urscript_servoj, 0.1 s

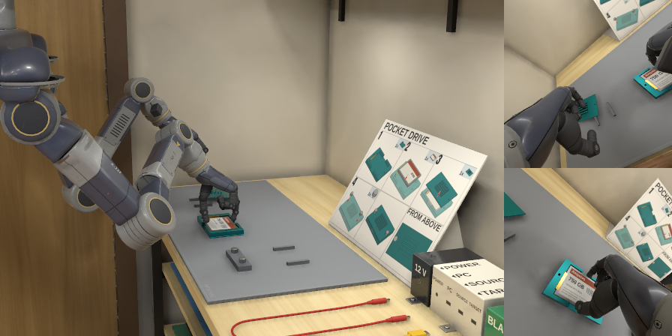R joints 0 44 -59 87 6 -91 59, 504 47 38, -1 0 -100, 100 0 -1, 35, tips 15 12 125, 15 81 126, 6 43 75, -10 40 66, -21 39 60. L joints 9 25 6 118 7 -106 -11, 460 263 118, 0 0 -100, -100 0 0, 30, tips 16 -15 107, 16 -78 108, 6 -44 74, -10 -40 66, -22 -39 60. Torso joints 587. Base. Camera 110 -1536 575, 28 93 -25, 96 -29 0
servoj([-0.0067, 0.7703, -1.0242, 1.5187, 0.1073, -1.5888, 1.0221]) # right
rq_move(163) # right
set_thumb([0.015, 0.012, 0.125]) # right
set_index([0.015, 0.081, 0.126]) # right
set_middle([0.006, 0.043, 0.075]) # right
set_ring([-0.010, 0.040, 0.066]) # right
set_little([-0.021, 0.039, 0.060]) # right
servoj([0.1552, 0.4279, 0.1128, 2.0637, 0.1228, -1.8581, -0.1994]) # left
rq_move(174) # left
set_thumb([0.016, -0.015, 0.107]) # left
set_index([0.016, -0.078, 0.108]) # left
set_middle([0.006, -0.044, 0.074]) # left
set_ring([-0.010, -0.040, 0.066]) # left
set_little([-0.022, -0.039, 0.060]) # left
set_torso([0.587])
set_base([0.000, 0.000, 0.0000])

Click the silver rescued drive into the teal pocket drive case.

servoj([0.0021, 0.7643, -1.0504, 1.5078, 0.1067, -1.5676, 1.0397]) # right
rq_move(162) # right
set_ring([-0.011, 0.040, 0.066]) # right
servoj([0.1549, 0.4247, 0.1127, 2.0632, 0.1229, -1.8545, -0.1996]) # left
rq_move(175) # left
set_middle([0.006, -0.044, 0.075]) # left
set_ring([-0.009, -0.041, 0.066]) # left
set_torso([0.588])
set_base([0.000, 0.000, -0.0001])
